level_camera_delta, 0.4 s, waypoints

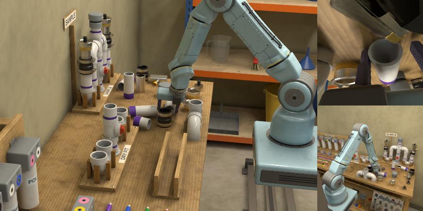R 91 883 1864, -6 96 26, -99 -9 7, 58. Base. Camera 903, 1 42 91, 100 -3 0

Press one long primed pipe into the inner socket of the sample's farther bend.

R500500500499500500468 B500500500
